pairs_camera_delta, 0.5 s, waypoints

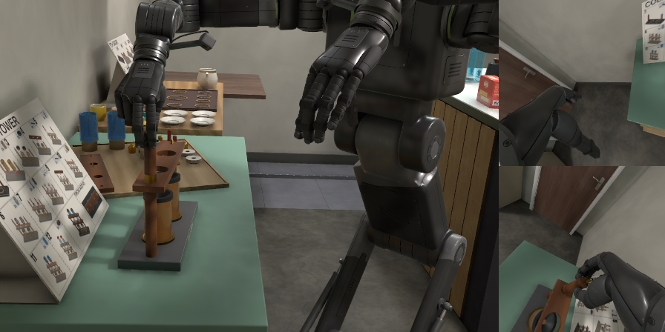R -179 -49 988, -4 95 32, -11 31 -94, 13, tips 14 32 124, 24 60 125, 6 60 124, -10 41 58, -21 41 53. L 113 -58 774, -5 95 32, 69 -20 70, 96, tips 15 12 123, 21 -106 124, 4 -106 125, -13 -107 122, -28 -104 102. Base. Camera 528, 4 -95 -31

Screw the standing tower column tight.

R: position x=+0 y=+0 z=-1 rotation rx=-1.9 ry=+49.4 rz=+16.4 grip=-13 thumb thumb_x=+3 thumb_y=+20 thumb_z=-7 index index_x=-2 index_y=-9 index_z=-3 middle middle_x=+0 middle_y=-8 middle_z=-3 ring ring_x=+0 ring_y=+2 ring_z=-2 little little_x=+0 little_y=+1 little_z=-2 | L: position x=+0 y=+0 z=+0 rotation rx=-0.1 ry=+0.0 rz=+0.0 | base forward=+0 left=+0 turn_left=+0.0
